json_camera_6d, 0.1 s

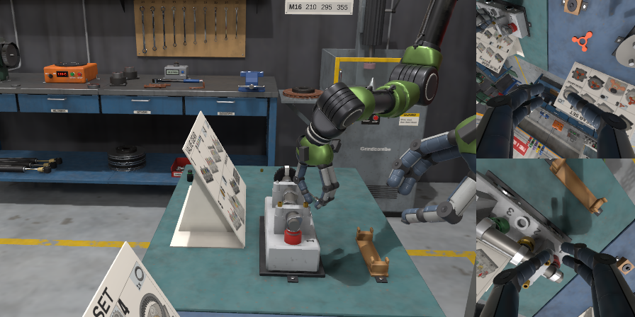R 178 95 1056, 5 97 25, 68 15 -71, 17, tips 0 -18 146, 12 17 146, -12 17 147. L 216 50 578, -61 56 56, -4 69 -73, 36, tips 0 27 145, 12 -26 146, -12 -26 146. Base. Camera 585, 1 -95 -32
{"right": {"position": [0.178, 0.095, 1.056], "rotation": [0.727, -0.210, 0.654, 0.685, 0.148, -0.714], "gripper": 0.017, "thumb": [0.000, -0.018, 0.146], "index": [0.012, 0.017, 0.146], "middle": [-0.012, 0.017, 0.147]}, "left": {"position": [0.216, 0.050, 0.578], "rotation": [0.794, 0.463, 0.393, -0.039, 0.685, -0.727], "gripper": 0.036, "thumb": [0.000, 0.027, 0.145], "index": [0.012, -0.026, 0.146], "middle": [-0.012, -0.026, 0.146]}, "base": [0.000, 0.000, 0.000]}

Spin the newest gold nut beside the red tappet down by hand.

{"right": {"position": [0.160, 0.093, 1.060], "rotation": [0.361, -0.291, 0.886, 0.930, 0.035, -0.367], "gripper": 0.015, "thumb": [0.000, -0.017, 0.146], "index": [0.012, 0.017, 0.146], "middle": [-0.012, 0.017, 0.147]}, "left": {"position": [0.216, 0.049, 0.578], "rotation": [0.795, 0.463, 0.392, -0.039, 0.684, -0.728], "gripper": 0.036, "thumb": [0.000, 0.026, 0.145], "index": [0.012, -0.026, 0.147], "middle": [-0.012, -0.026, 0.146]}, "base": [0.000, 0.000, 0.000]}
